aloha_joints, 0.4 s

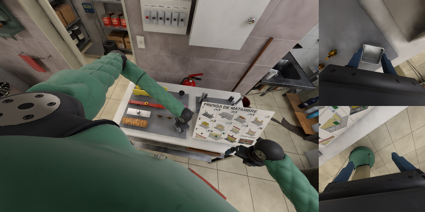R joints -5 55 -26 138 44 -97 52, 411 -305 161, 0 0 -100, 0 -100 0, 110. L joints 65 33 -114 117 51 -69 59, 479 52 34, 1 0 -100, -60 -80 0, 54. Torso joints 930. Base. Head 29 57. Camera 122 31 855, 47 26 -84, 48 -88 0
[1.133, 0.583, -1.994, 2.044, 0.885, -1.204, 1.038, 0.49, -0.093, 0.962, -0.452, 2.408, 0.772, -1.699, 0.899, 1.00, 0.930, 0.000, 0.000, 0.000, 0.499, 1.001]

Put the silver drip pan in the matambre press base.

[1.199, 0.632, -1.964, 2.095, 0.961, -1.231, 0.983, 0.40, -0.093, 0.962, -0.452, 2.408, 0.771, -1.698, 0.899, 1.00, 0.930, 0.000, 0.000, 0.000, 0.498, 1.001]
